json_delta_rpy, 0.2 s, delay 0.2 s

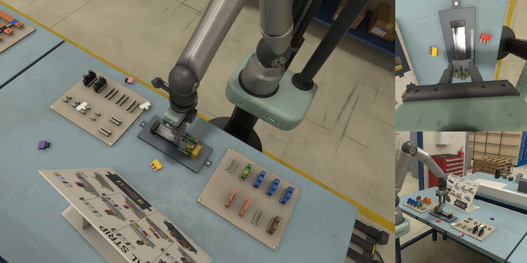R 429 -126 117, 0 0 -100, -100 0 0, 37. Base. Camera 816 75 840, -48 -17 -86, -51 85 12

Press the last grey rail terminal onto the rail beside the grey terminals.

{"arm": {"position": {"x": 0.2, "y": 0.2, "z": -0.5}, "grip": 0.25}}
